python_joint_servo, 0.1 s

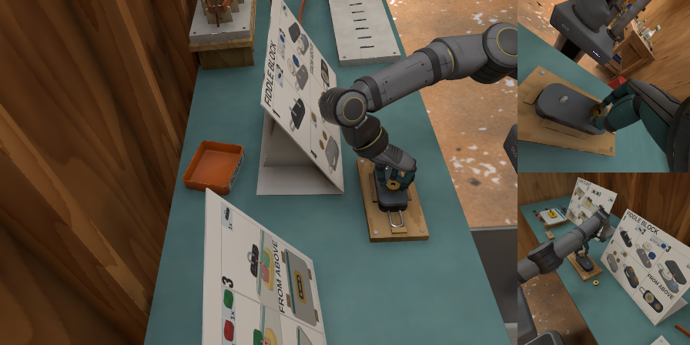R joints 17 69 67 49 -30 111 -128, 493 107 65, 1 2 -100, -94 34 0, 12, tips 15 22 105, 12 56 105, 6 38 52. Torso joints 463. Base. Camera 675 615 724, 10 -65 -76, -99 -2 -12
arm.servo_j([0.288, 1.199, 1.173, 0.857, -0.522, 1.943, -2.228])
arm.gripper.move(0.012)
arm.move_thumb(0.015, 0.022, 0.105)
arm.move_index(0.012, 0.056, 0.105)
arm.move_middle(0.006, 0.038, 0.052)
torso.move(0.463)
base.move(0.000, 0.000, 0.000)

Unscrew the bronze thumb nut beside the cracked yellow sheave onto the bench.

arm.servo_j([0.259, 1.205, 1.162, 0.831, -0.544, 1.979, -2.265])
arm.gripper.move(0.000)
arm.move_thumb(0.014, 0.035, 0.101)
arm.move_index(0.015, 0.043, 0.102)
